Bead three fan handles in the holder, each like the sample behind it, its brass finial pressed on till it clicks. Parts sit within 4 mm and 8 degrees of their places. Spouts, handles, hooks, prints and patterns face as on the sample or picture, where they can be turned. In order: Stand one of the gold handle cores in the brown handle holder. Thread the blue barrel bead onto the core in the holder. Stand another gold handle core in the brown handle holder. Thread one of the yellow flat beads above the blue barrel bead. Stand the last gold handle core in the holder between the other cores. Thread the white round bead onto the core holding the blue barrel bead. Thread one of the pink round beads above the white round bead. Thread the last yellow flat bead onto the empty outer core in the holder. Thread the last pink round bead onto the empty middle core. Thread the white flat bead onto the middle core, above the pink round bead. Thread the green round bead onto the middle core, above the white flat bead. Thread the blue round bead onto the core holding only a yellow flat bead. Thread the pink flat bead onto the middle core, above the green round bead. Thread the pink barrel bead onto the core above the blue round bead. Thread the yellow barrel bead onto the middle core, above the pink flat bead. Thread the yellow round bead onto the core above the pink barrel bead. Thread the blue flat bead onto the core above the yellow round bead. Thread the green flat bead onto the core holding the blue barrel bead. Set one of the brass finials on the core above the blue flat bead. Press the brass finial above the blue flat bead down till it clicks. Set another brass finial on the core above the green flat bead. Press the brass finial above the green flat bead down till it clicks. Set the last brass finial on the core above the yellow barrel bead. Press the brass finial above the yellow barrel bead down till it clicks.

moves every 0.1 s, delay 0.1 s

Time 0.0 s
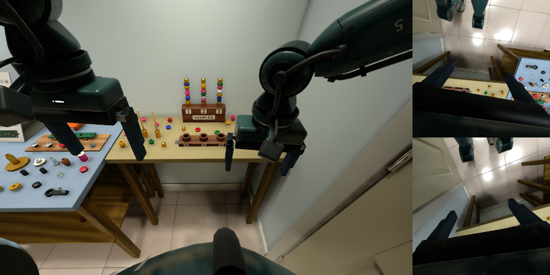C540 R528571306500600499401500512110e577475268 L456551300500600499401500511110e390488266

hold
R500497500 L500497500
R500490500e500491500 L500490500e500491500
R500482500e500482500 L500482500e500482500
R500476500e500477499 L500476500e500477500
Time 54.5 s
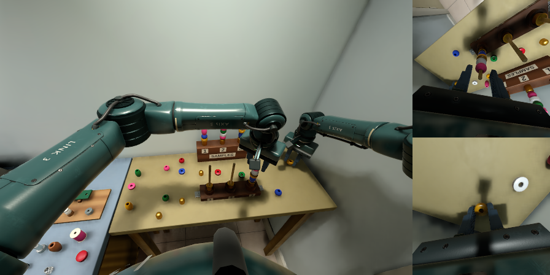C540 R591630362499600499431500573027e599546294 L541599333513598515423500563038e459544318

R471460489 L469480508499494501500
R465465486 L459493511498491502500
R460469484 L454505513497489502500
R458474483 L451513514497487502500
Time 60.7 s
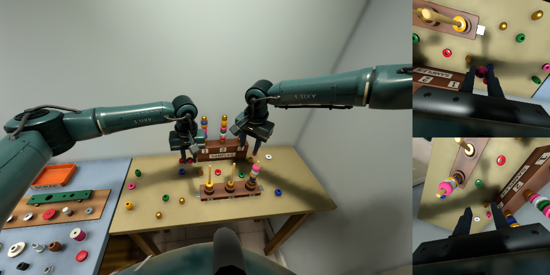C540 R541601353507599508422500562041e587520298 L487608344500600500400500490024e418549315

R543524529504495497500 L539476484
R541525528504496497500 L541475484499500500500
R541528527503496498500 L542474483
R536532524502496499500 L541474483
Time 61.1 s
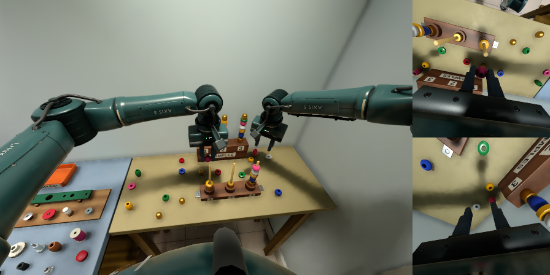C540 R560611365510599514417500556041e591529298 L504598338500600500400500490024e431545318

R531535521502497499500 L540475484
R519532514 L531481488
R510524507 L520487492
R502513502 L510493496
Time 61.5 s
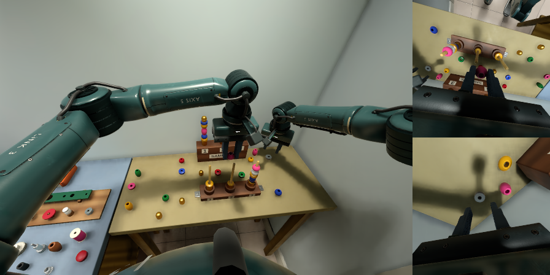C540 R573625374510598516415500553041e589541300 L519588331500600499400499490024e446540319

R500504501
hold
hold
R499503499 L500508500
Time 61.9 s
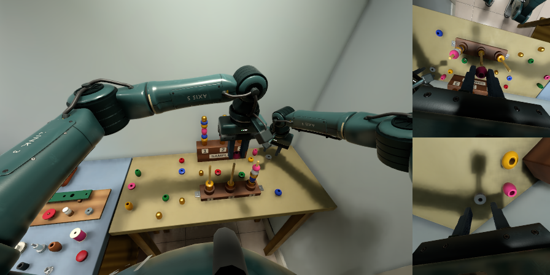C540 R573628374510598517415500553041e588543300 L522586330500600499400500490024e448539319

R499506498 L500515500
R499508498 L500516500
R499507499 L500513500
R499506499 L500510500
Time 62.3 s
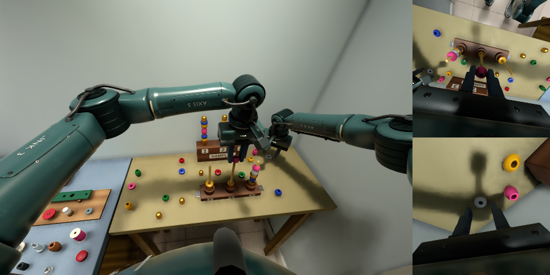C540 R573631374510598517415500553041e588544300 L522591330500600499400500490024e448541319

R500505499 L500511501
R500505500 L500516500
R500506500 L500523500
R499505500 L500527500
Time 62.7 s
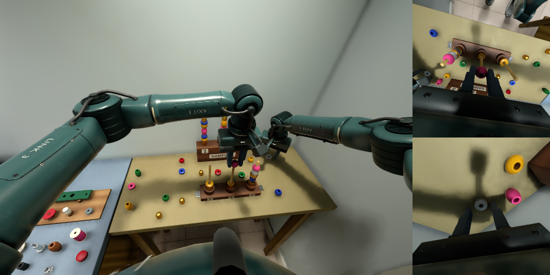C540 R573633374511598517415500553041e588546300 L522597330500600499400500490024e448544319

R500503500 L500529500
R500502501 L500530500
R500502500 L500528500
R499502500 L500522500
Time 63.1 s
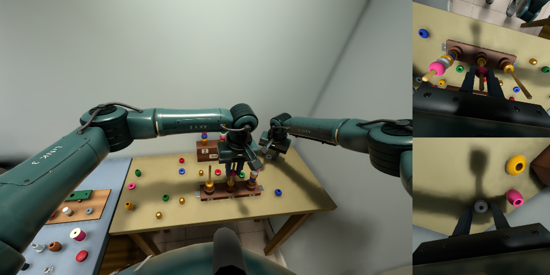C540 R573635374510598517415500553041e587547300 L522609330500600499400500490024e448550318

L500516500
R500501500 L500508500
L500503500
hold
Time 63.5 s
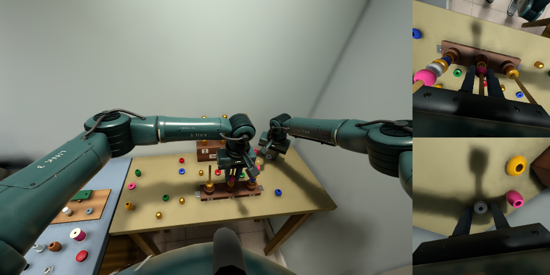C540 R573635374510598517415500553041e587547300 L522615330500600499400500490024e448553318

R500500500501500500482 L500500500500500500514
hold
hold
hold
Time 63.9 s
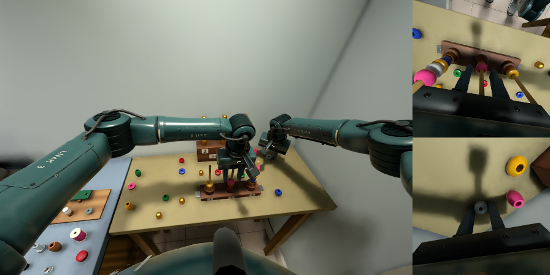C540 R573635374510598518415500553027e587547300 L522615330500600499400500490038e448553318

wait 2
R500498500500500500495e499496501 L500499500
R499492499e500491502 L499493498
R496483497 L496487494
R489475490 L488489482
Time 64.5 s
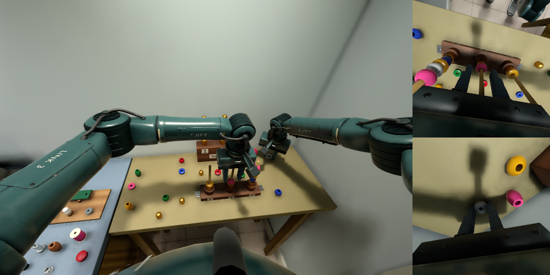C540 R572634373510598518415500553026e587545300 L522614330500600499400500490038e448553318

R480468482499501500500 L480496470
R473466476499502500500 L471503462
R469467474500502500500 L464507461
R468469473500503500500 L458511464500500501500
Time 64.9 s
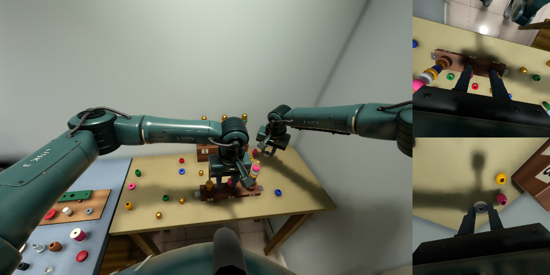C540 R565622367511598517416500554026e591534298 L514612319500600500400500490038e439552318

R467470472499503500500 L453513472
R467471472499503500500 L449513484
R467472472499503500500 L447513496
R467472472500503500500e491475497 L447514508
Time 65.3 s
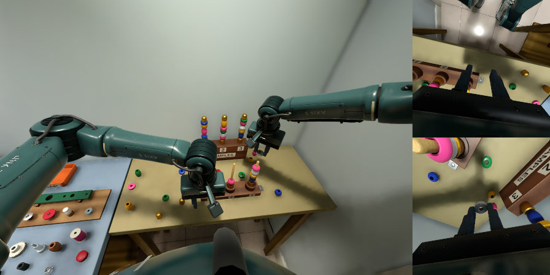C540 R551609355512598517418500557026e592523297 L495617307500600500400500490038e420554314

R467471472500503500500e488476498 L449514518
R467471471499503500500e487477498 L452513527
R466473471499503500500 L457512531
R467476472 L468510527
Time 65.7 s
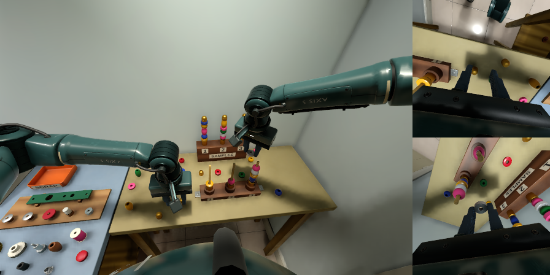C540 R539598345513598516420500560026e587512295 L476622312500600500400500490038e400553305

R470479474500502500500 L479507519
R476486480 L489503510
R484495487
R492500493
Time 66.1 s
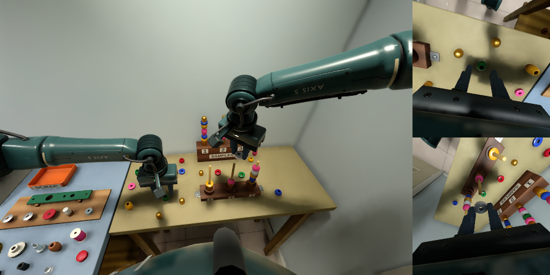C540 R525588333514598516423501563026e581506295 L463626323500600499400500490038e394552300

hold
R500500500
hold
R500501500 L500501500
R500507500 L500504500
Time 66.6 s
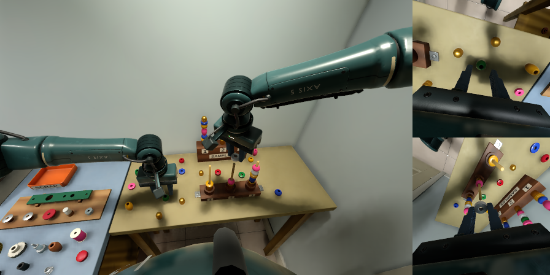C540 R523588331514598515422501563026e580506295 L463626323500600499400499490038e394552300

R501513500 L500508500
R500514500 L501510500
R500511501 L501510500
R500509500 L500509500
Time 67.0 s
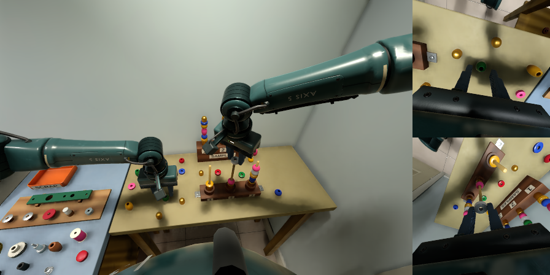C540 R523592331514598515423501563026e580508296 L463628323499600499400499490038e395554300

R500510500 L499508500
R500516500 L500508500
R500522501e495508505 L500508500
R500527500 L500506500
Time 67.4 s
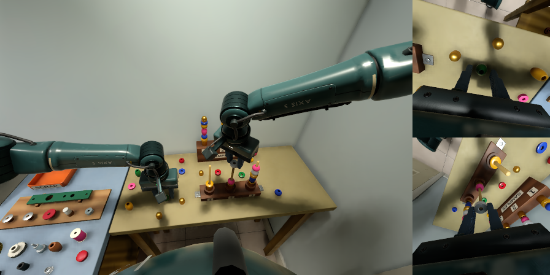C540 R523597331514598515422501563026e579510298 L464632323500600499400499490038e395555301

R500528500 L500504500
R500528499 L500503500
R500525500 L500503500
R500521500 L500503500
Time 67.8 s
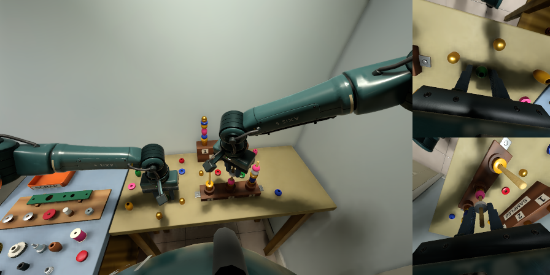C540 R523608331514598515423501563026e576516301 L464634323500600499400500490038e396556301

R500516500500500500514 L500503500500500500482
R500508500
hold
hold
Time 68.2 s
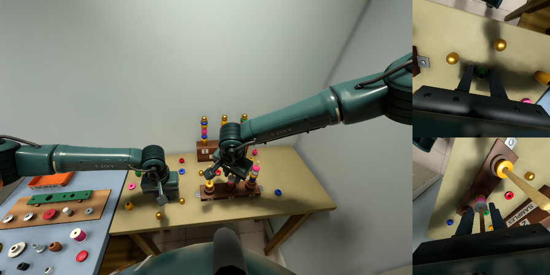C540 R523615331514598515423501563038e575520302 L464635323500600499400500490028e396557301

R500500500
hold
L500500500500500500494
hold
R500499500 L500499500
R500491500 L500497500
R500481500500501500500 L500493500
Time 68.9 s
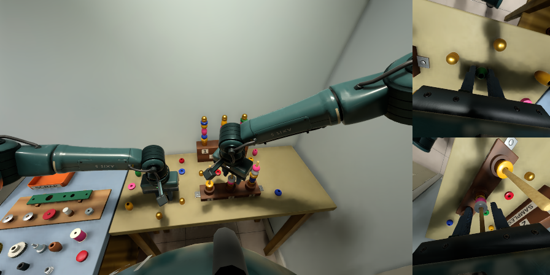C540 R523615331514598515422501563040e575520302 L464635322500600499400500490024e396557301

R503468500500502500500 L501488499
R507458500500504500500e510474488 L503484499
R514454500501511500500 L508481497e502489505
R520459499501518499500 L513478494e505490507
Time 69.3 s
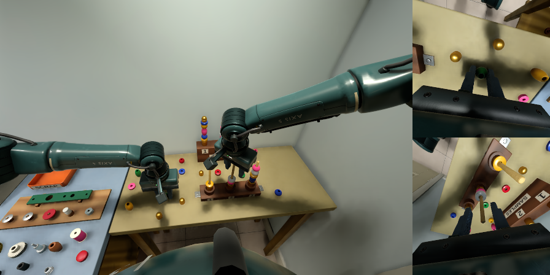C540 R525603331514598515424501566040e578513299 L464630322500600500400500490024e395555301

R527471499501528497500 L518477492e509492509
R530485499502534496500 L522477492
R531496499502539496500 L525478492
R530503498501540496500 L527479492
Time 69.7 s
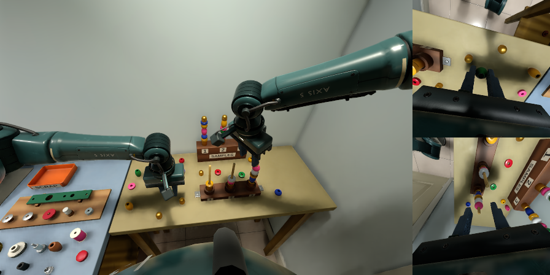C540 R535590331522597511453501588040e583504294 L471621319499600500400499490024e399551304

R529507498500541496500 L529479494
R527510497500541495500 L532479495
R526513497500541495500e507514504 L534479497
R526516496499541495500e515524504 L536478500
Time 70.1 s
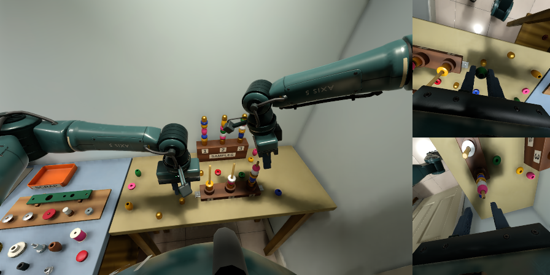C540 R547592330531595495511501599040e585506293 L483612317499600500400499490024e409549311

R528520496498541496500e518527503 L538477504
R528525497498540497500e519530502 L541476507500500499500
R527532497498536497500e519534501 L542475512
R526540497497531497500 L544473517
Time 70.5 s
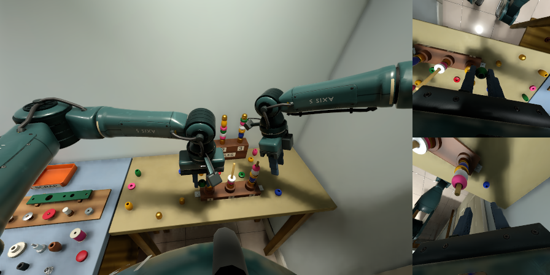C540 R558600328528593475565501576040e592516295 L499602318499600500400499490024e424545317

R521545498498522498500e511535501 L542473522
R514545499499513499500e508536501 L539474524
R507537500500506500500 L530479521
R503525500 L520485515
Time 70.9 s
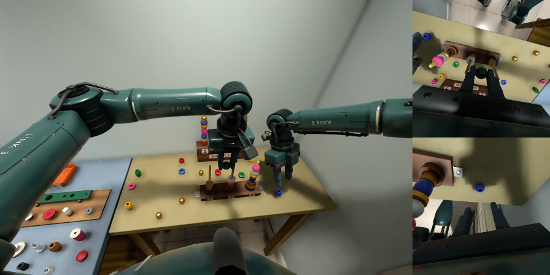C540 R567618327520591463587501549040e597532295 L517591326499600499400499490024e442539319

R500512500 L509492508
hold
hold
R500500500500500500500
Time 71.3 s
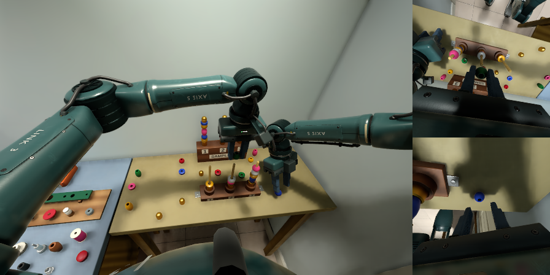C540 R568625327519591463588501548040e597537296 L522587330500600500400500490024e448537319

R500501500500500500497 L500502500
R500504500 L500508500
R499508500 L500514500
R499510500 L500515500
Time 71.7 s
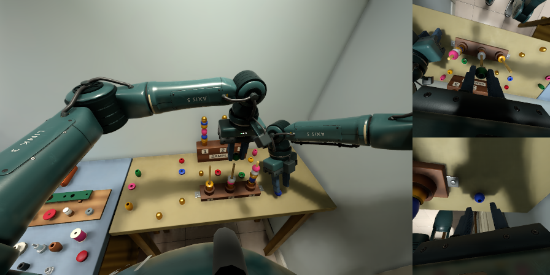C540 R568626327519591463588501547037e596537296 L522589330500600500400500490024e448538319

R500510501 L500513500
R500509501 L500510500
R500508500 L500511500
R500508500 L500515500
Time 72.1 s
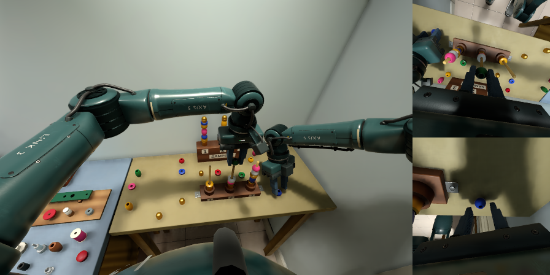C540 R567631327519591463588501548037e595540297 L522594330500600500400500490024e448541319

R500507500 L500520500
R500506500 L500523500
R500505500 L500525500
R500504500 L500525500
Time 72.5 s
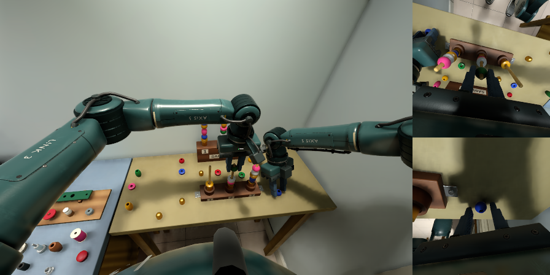C540 R567633327519591463588501548037e595541297 L522603330500600500400500490024e448545319

R500503500 L500523500
R500502500 L500518500
R500502500 L500513500
L500506500
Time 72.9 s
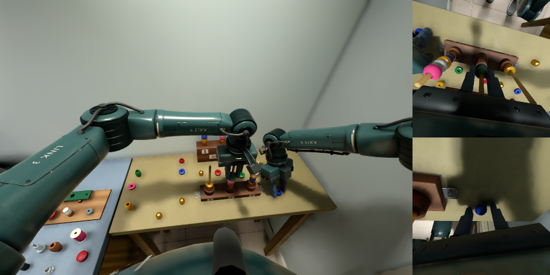C540 R568635327519591463588501548037e594542297 L522612330500600500400500490024e448549318

hold
R500500500
R500500500500500500483 L500500500500500500514
hold
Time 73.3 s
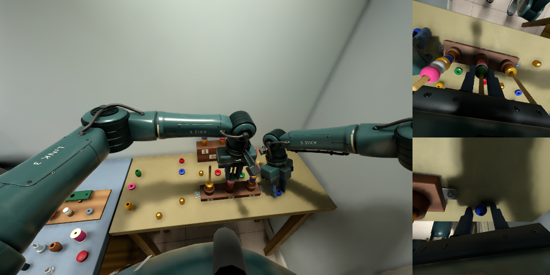C540 R568635327519591463588501548036e594543297 L522613330500600500400500490024e448550318

hold
hold
L500498500
R500496500500500500494 L500490500
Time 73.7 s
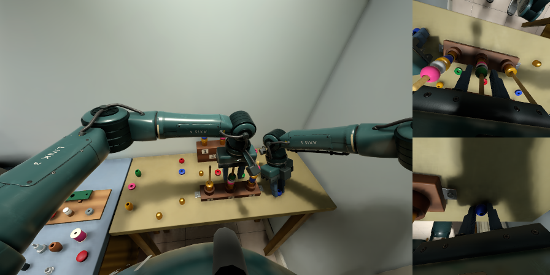C540 R568635327519591463588501548025e594543297 L522613330500600500400500490038e448550318

R500491500 L499479500
R500483500 L497464500
R500477500 L494453500
R499471500 L486452501
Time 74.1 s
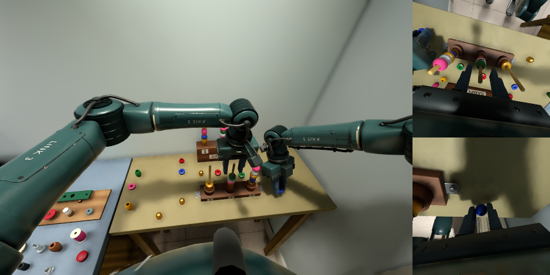C540 R567630327519591464588501548025e595540296 L521602330500600500400500490038e447546319

R498466500 L477459501
R496463500500501500500 L465474502
R493463500500502500500e501478497 L457489502
R489464500499502500500 L451505502
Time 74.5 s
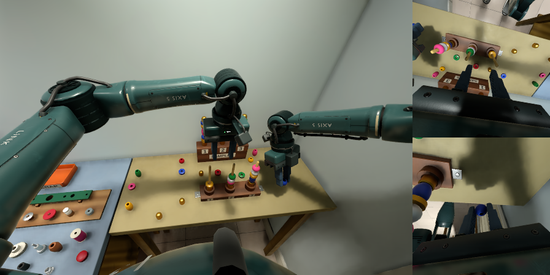C540 R566615327519591464588501547025e598533295 L510587331500600500400500490038e438537319

R484463500499503500500 L449516503
R479465500500505500500 L449524503
R474468500500506500500 L450527503
R468473500500509500500 L451528503
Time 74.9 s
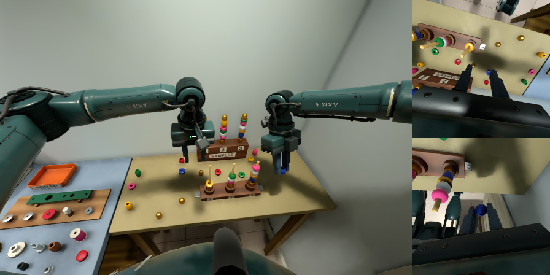C540 R559600327517591463591501542025e596524294 L489594332500600500400500490038e418540315

R463476500500511500500 L450528502
R459481500500513500500 L450528502
R456485500499515500500 L451528503
R454489500499516500500e474495509 L451528503
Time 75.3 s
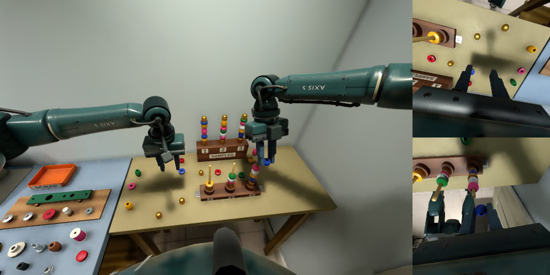C540 R543590327511591460597500526025e589520297 L468606333500600500400500490038e400546306

R453492500500517500500 L451528502
R450493500500517500500 L450528502e473502473
R449495500500517501500 L451527503
R449497501500515501500 L451527503
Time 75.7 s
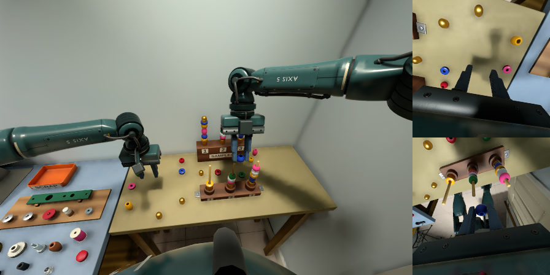C540 R525587327502591458600500505025e578519301 L450616334501600499400500490038e387548295

R452499501500513500500 L454526502
R462502500500509500500 L463520502
R476505500501505500500 L474514502
R489505500 L487507501500500501500
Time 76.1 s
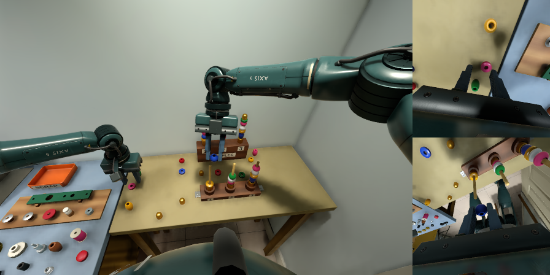C540 R505587328494591459599499485025e566520304 L430627335501600499400501490038e380549285

R497502500500501500500
hold
R501500500
hold
hold
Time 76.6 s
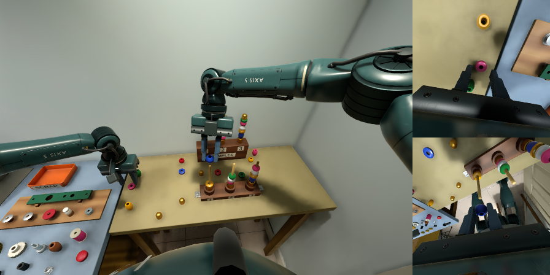C540 R503588328494591459599500484025e563521304 L428629336500600499400500490038e379550284

R501506500 L500503500
R501511500 L500506500
R500512500 L500508500
R500509500 L501507500
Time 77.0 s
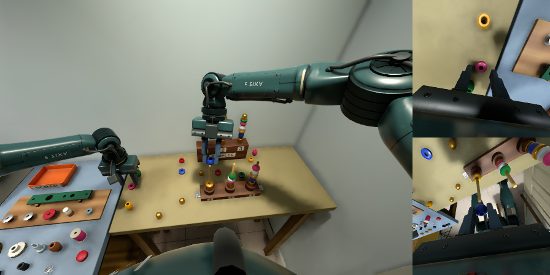C540 R503591328494591459599499484025e564522305 L428630336500600499400500490038e379550284

R500508500 L501507499
R500510500 L500506499
R500517501 L500506500
R500524500 L500505501
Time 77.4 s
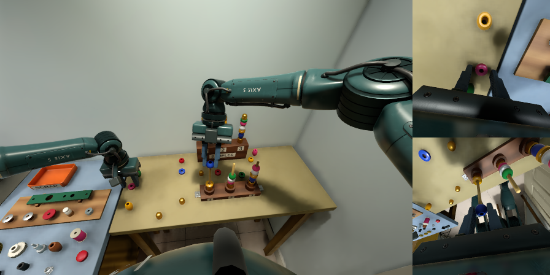C540 R503595328494591459599500484025e563524305 L428633335500600499400500490038e380551285

R500529500 L500505500
R500532500 L499503500
R500533500 L499503500
R500531500 L500502500
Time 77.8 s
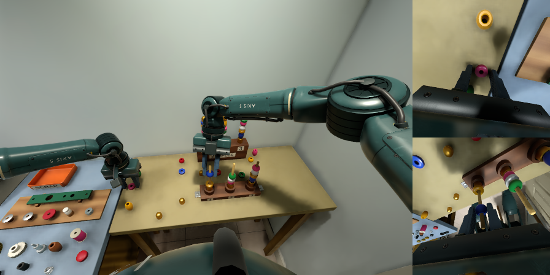C540 R503608328494591459599499484025e562531306 L428635336500600499400500490038e380552285

R500524501 L501502500
R500517500500500501514 L500502500500500500484
R500510500
hold
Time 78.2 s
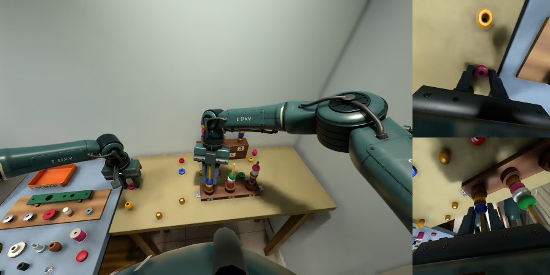C540 R503617328493591459599500484031e561538307 L428636336500600499400500490031e380552285

hold
hold
L500499500500500500495
R500498500 L501498500
R500490500 L502490500
